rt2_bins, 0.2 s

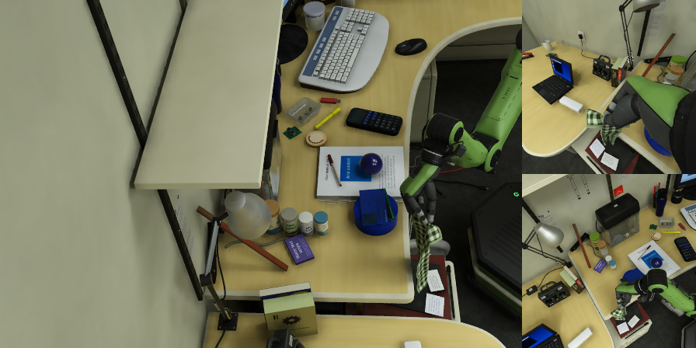R 669 -39 186, 16 53 -83, 90 -42 -10, 0, tips 15 38 125, 17 52 126, 6 44 67, -10 41 60. Camera 1475 540 1452, -36 -57 -74, -77 63 -12

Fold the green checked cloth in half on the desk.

0 130 127 110 128 126 128 254 128 128 128 128 128 128 128 128 128 128 128 128
